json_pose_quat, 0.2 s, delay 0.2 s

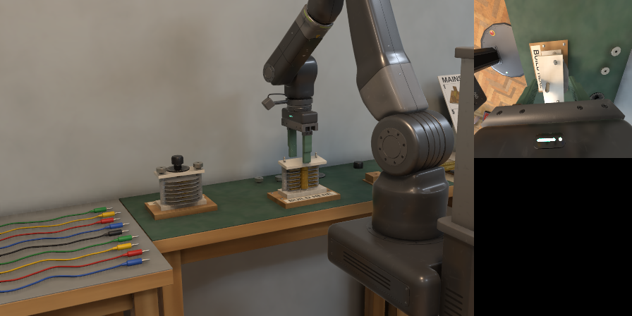R 477 18 119, 0 0 -100, 100 1 0, 62. Base. Camera -826 749 494, 89 -38 -25, -40 -92 -3
{"arm": {"position": [0.477, 0.018, 0.119], "rotation": [0.000, -0.704, -0.710, 0.001], "gripper": 0.062}, "base": [0.000, 0.000, 0.000]}

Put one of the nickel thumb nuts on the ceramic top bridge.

{"arm": {"position": [0.503, 0.014, 0.167], "rotation": [0.000, -0.789, -0.614, 0.001], "gripper": 0.040}}
